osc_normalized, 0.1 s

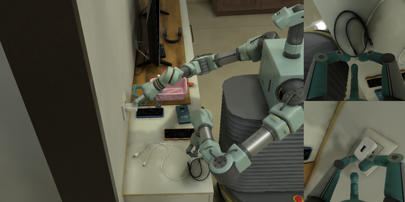R 703 -98 200, 81 8 -58, 57 6 82, 10, tips 0 0 147, 17 10 108, -17 10 108. L 390 122 48, 0 0 -100, 98 19 0, 22, tips 0 19 133, 17 -9 132, -17 -9 132. Base. Camera 507 1217 1280, 6 -77 -63, -100 -2 -7

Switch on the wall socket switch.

[0.029, 0.003, 0.002, 0.000, 0.000, 0.000, 0.87, 0.000, 0.000, 0.000, 0.000, 0.000, 0.000, 0.000, 0.000, 0.000, 0.000, 0.000, 0.000, 0.000, 0.000, 0.000, 0.69, 0.000, 0.000, 0.000, 0.000, 0.000, 0.000, 0.000, 0.000, 0.000, 0.000, 0.000, 0.000]
